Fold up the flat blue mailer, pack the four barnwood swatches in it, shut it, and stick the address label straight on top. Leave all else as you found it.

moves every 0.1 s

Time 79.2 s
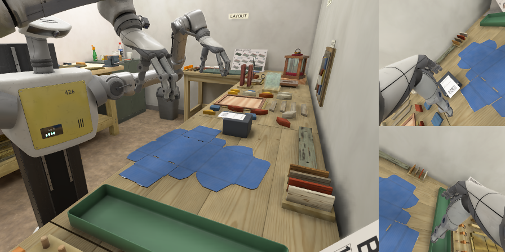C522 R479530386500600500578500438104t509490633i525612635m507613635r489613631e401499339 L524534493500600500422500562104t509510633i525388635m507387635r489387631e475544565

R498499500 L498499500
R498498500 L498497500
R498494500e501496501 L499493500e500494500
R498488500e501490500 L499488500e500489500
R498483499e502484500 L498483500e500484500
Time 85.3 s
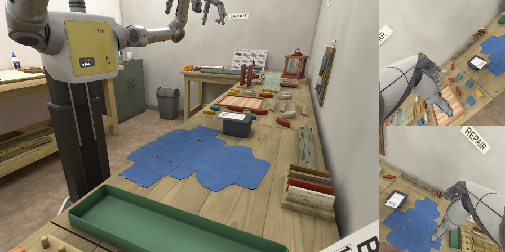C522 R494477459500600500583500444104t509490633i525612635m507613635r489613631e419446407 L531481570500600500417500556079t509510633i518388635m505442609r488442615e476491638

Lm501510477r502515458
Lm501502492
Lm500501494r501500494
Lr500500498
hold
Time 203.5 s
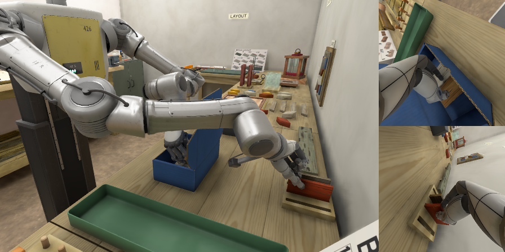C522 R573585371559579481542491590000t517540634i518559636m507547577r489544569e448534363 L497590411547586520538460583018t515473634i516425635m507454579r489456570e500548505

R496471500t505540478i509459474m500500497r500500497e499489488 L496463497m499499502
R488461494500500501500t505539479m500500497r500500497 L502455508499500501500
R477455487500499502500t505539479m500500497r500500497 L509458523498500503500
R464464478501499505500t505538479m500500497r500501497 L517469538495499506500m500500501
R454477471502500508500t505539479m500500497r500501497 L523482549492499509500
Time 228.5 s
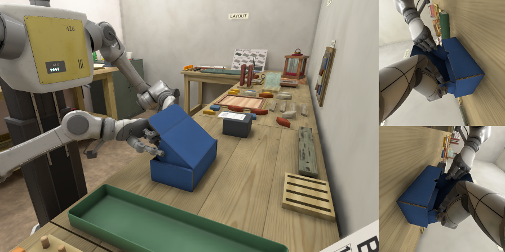C522 R482575391584542467542487590000t516533633i520545631m507548567r489547560e351578360 L500574433582543463535512593004t516464632i517438634m508451569r489453561e442578553

Rt503536484 Lt498513502i499485502m499502508r500503511
Rt503536484 Lt499507501m499501506
Rt503536484 Lm500500502r500501507
Rt503536484 Lt500501500m500500502r500500506
Rt503536484 Li500499500m500500502
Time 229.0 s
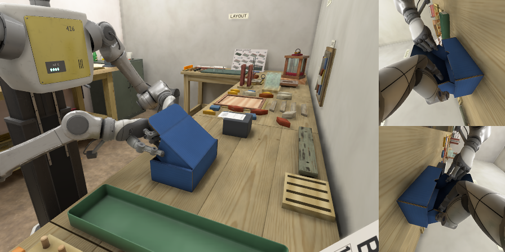C522 R482575391584542467542487590000t516533633i520545631m507548567r489547560e350578360 L500574433582543463535513593022t514476634i517423636m507453577r489457574e442578553

Rt503536484 Lr500500503
Rt502536484 Lm500500502r500499501
Rt502536484 Lr500499500
Rt502536484 L499499500r500499499
Rt502536484 L496497502r500499499
Rt502536484 L491495504r500499498
Rt502536484 L486493506r501500499
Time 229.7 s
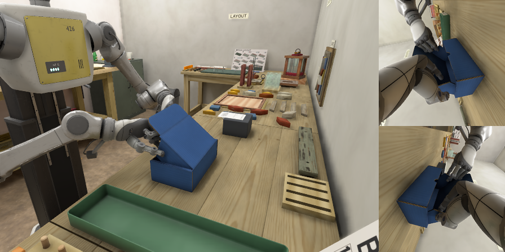C522 R482575391584542467542487590000t516533633i520545631m507548567r489547560e350578360 L498573434582543463535513593023t514477634i517422636m507453580r489456575e441578554

Rt502536484 L483491508r501500498
Rt502536484 L487491516501500502500r500501498
Rt502536484 L496491531503500506500r500500498
Rt502536484 L507485538505500510500e523466538
Rt502535484i506472479 L516476535507501514500r500500499e541450534
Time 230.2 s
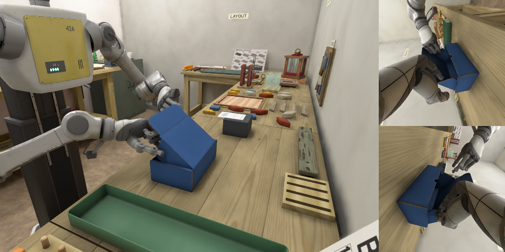C522 R481575392584542467542488590000t516533633i520545631m507548567r489547560e350578360 L495568446578551465534512593023t514477634i517422636m507453580r490456572e444570566

Rt502536484 L518465520509501518500e559438520
Rt502536484 L514456502510501521500
Rt502536484 L502457484510501520500
Rt502536484 L487466469508500515500
Rt502536484 L478477459506500511500
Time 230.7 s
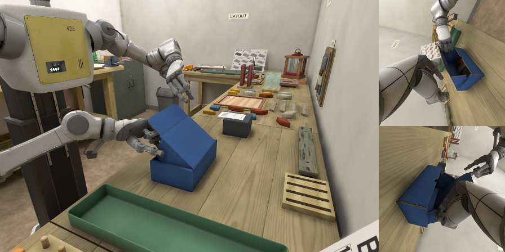C522 R482575392584542467542488590000t516533633i520545631m507548567r489547560e350578360 L497550445556578474532507594023t514477634i517422636m507453580r489457571e474542562

Rt502536484 L475485455504501510500
Rt502536484 L476491454503501507500
Rt502536484 L477498453
Rt502536484 L478503453500500501500
Rt502536484 L478505453
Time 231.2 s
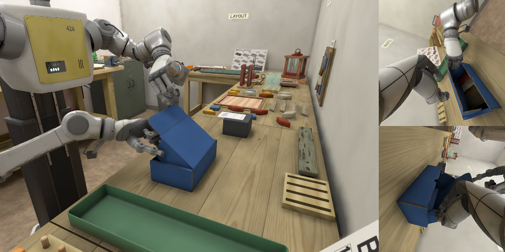C522 R482575391584542467542488590000t516533633i520545631m507548567r489547560e350578360 L484547420548585479532506595023t514477634i517422636m507453580r489457571e485543530

Rt502536484 L483504464
Rt502535484 L491501483
Rt502535484
Rt502535484
Rt502536484
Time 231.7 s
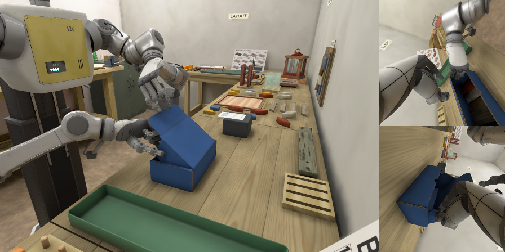C522 R481575391585542467542488590000t516533633i520544631m507548567r489547560e350578360 L480548410548585478532506594023t514477634i517422636m507453580r489457571e484544519

Rt502536484
Rt502536484
Rt502535485 L500499500
Rt502535485
Rt502535484 L500500500
Rt502536484
Rt502536484
Rt501528490i505478485
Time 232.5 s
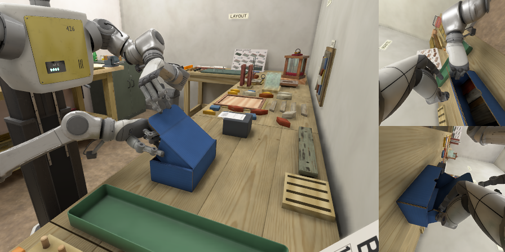C522 R481575391585542467542487590000t516533633i520545631m507548567r489547560e350578360 L480548410548585478532506594023t514477634i517422636m507453580r489457571e484544519

Rt500510498i501492496 L498502502
Rt500499500i500501500 L496505503500501501500
L495506504501501502500
Rt500500499 L495505503
R499499500t500500499i500500499 L496503502
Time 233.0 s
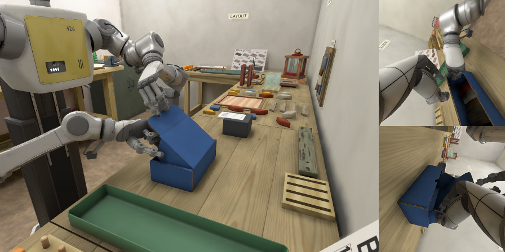C522 R481575391584543467542487590001t515530633i520547631m507548567r489547560e350578360 L478551411546586479533506594023t514477634i517422636m507453580r489457571e483546521

R497498501t500498500i500503500
R493496503t499495500i498513501m500499504r500498503
R488493505t499493501i497525503m500499506r500497506 L499500501
R484491506t499491501i497524503m500499508r500497507
R482491505500500501500t498491501i498520503m500500505r500499506
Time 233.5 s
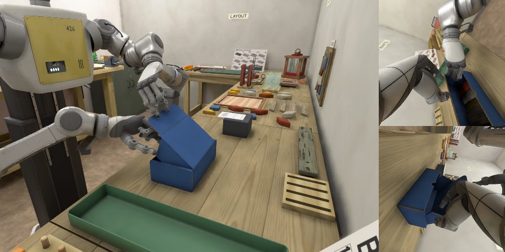C522 R476572393584543467542487590022t514522634i517572634m507547575r489544567e347578360 L478551411546586479533506594023t514477634i517422636m507453580r489457571e483546521

R479490494502498507500t498490500i499514501m500501504r500500505
R478489481505497513500t498490500i499512501m500500502
R485491469507496518500t498489500i500512500m500500504r500500502
R496493464508495522500t498489500i500511500
R515494465508494523500t498491500i500510500e533429446 L499500501
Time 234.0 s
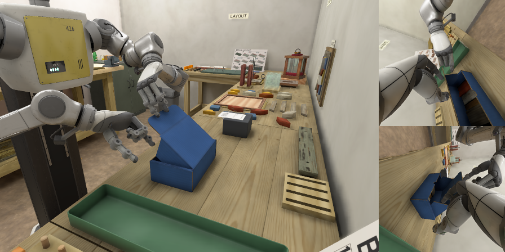C522 R468570382572565477540489591046t511507634i516590635m507547579r489544571e346556337 L478551411546586479533506594023t514477634i517422636m507453580r489457571e483546521

R533494467508495523500t499495500e550435461 L497502502499501499500e496506501
R542493471509495523500t500499500e561444476 L493509505
R545492476509495522500t500502500e565457491 L489516507499500499500
R545494487508493520500t500503500e570472506 L488520507500499501500
R542497501508490517500 L489520506502500504500
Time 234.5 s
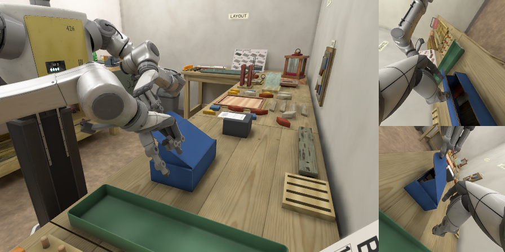C522 R491569368538592497532490594052t511504634i516596635m507547580r489544571e378530327 L474559413546586478533506594023t514476634i517422636m507453580r489457571e479552523

R534501518509485511500t500502500 L491521505502500506500
R525504532509481505500 L493521504502500506500t500500501
R521505537509479502500 L493521504502500506500
R520506538509479501500 L494520503502500505500
R519509539509480501500 L497513502t500501500
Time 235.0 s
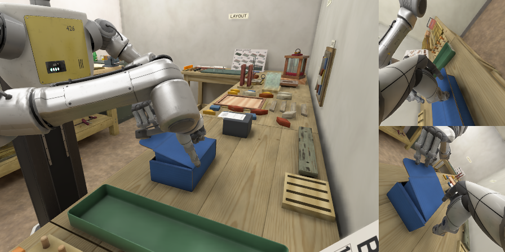C522 R505572387526593526497474596050t511505634i516596635m507547580r489544571e407531343 L470570415537591482533505594023t514476635i517422636m507453580r489457571e475557526

R517512540508481501500
R515515541507483501500 L499500501500500501500
R512515538505486501500
R506509524502492501500 L499499501500500500500
R500502508500498500500
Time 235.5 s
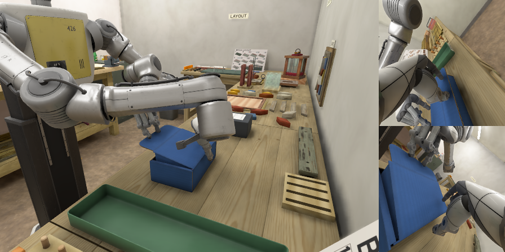C522 R511579405516590541474464590050t511505634i516596635m507547580r489544571e428530365 L470571415536591482533505594023t514476635i517422636m507453580r489457571e475557526

R498499500
Lt500501499
L499499500
hold
R497500500499502499500
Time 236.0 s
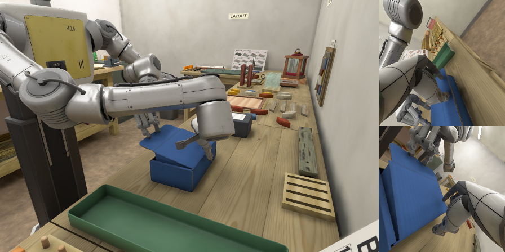C522 R511579405516590540474464590050t511505634i516596635m507547580r489544571e428530365 L470571415536591482533505594024t514477634i517422636m507453580r489457571e475557526

R494503500498506498500
R492504500496507498500e483510482 L498502500
R493504501496506498500e487505486 L496508501501500502500
R495503502495503498500e493502493 L495513502502500504500t500500501
R497502502494500499500 L494515502502499504500t500499501
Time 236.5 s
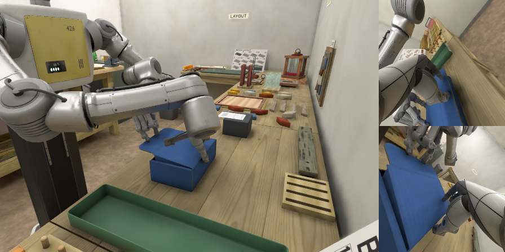C522 R509581404523592531481473594050t511505634i516596635m507547580r489544571e420534357 L469575415533593484533505594024t514478634i517422636m507453580r489457571e474558527

R498501501495499499500 L495515502502499505500
L497514501502500505500
L498514500502500506500
L498514500502500507500
R499499501 L499514500503500506500
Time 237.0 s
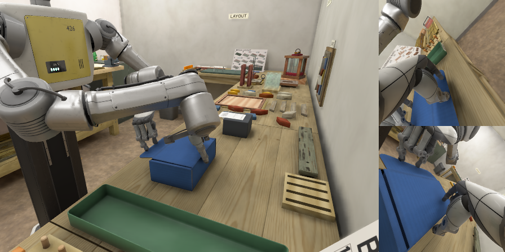C522 R509581404523593528481476595051t511505634i516597635m507547580r489544571e420533357 L467582416524596488532504595024t514477635i517422636m507453580r489457571e472560527

L499515501503500506500
L499516501502500507500t500499500
L500517501502500507500
R500498499504502500500i501499500 L501510500502500505500
R500495497514506501500 L504497498501500501500i499500500
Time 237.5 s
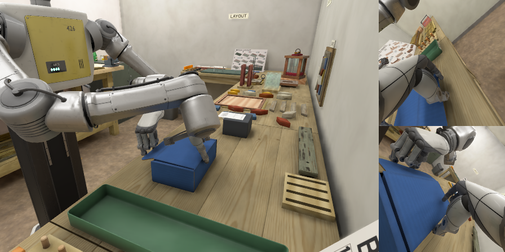C522 R509581404523592533483471594051t511505634i516596635m507547580r489544571e420534357 L467589416513599493532503595023t514476634i517422635m507453580r489457571e472561527

R500494496518509500500 L507487496499500498500
R499495497515509499500 L509485496498499497500t500501500
R498497499511508499500t501504500 L510485496498499495500
R498498500508507499500t501506500 L512485496498499494500
R498499500507507499500t501507501 L512487496497499493500t500500499i498499500
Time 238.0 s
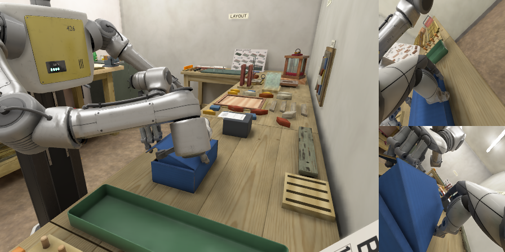C522 R511578403531582549495450587053t511502633i517596635m507547580r489544571e414541356 L472582414520597490532504595023t514477634i517422635m507453580r489457571e475558526

R498499501506506499500t501507501 L512489495496499492500
R498499501504505500500t501507501 L513490495496500491500i498499500
Rt501506500 L514491495496500490500
R498500502501502500500t501506500 L514493495496499490500t500500501
L514496495496499491500
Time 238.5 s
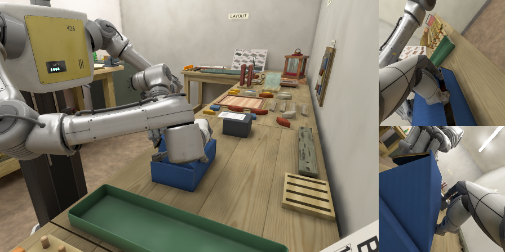C522 R511578403534579551499446584049t511507634i517596635m507547580r489544571e411544355 L479578411534593483533505594023t514476634i516422636m507453580r489457571e475557525

L512498495497499492500
L509499496498500494500
Rt500503500 L502498500500500499500
L492495504502499505500
Rt500502500 L485490507504499509500
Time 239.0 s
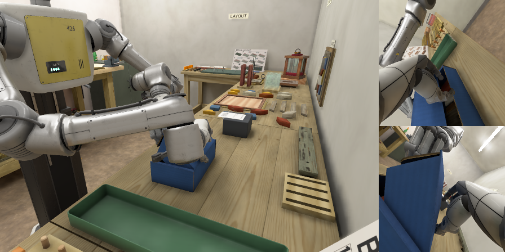C522 R511578403534579551499446584048t512507634i517596635m507547580r489544571e411544355 L480576410537591482532505594023t514476634i515422636m507453580r489457571e475557525

L483487508504500510500
L483485508504500509500e506494495
Rt500500501 L483484507504500508500
L485480506503500506500i501500500
L490475504
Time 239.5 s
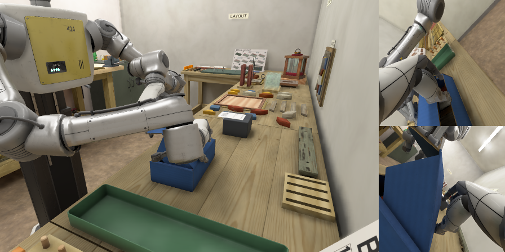C522 R511578403534579551500446584048t511507634i517596635m507547580r489544571e410545354 L472569414525596487532504595023t514476634i516421636m507453580r489457571e479553523

L494472503
Rt500499500 L498470501
Rt500499499 L506475498
L517486492500500500500
L519494492
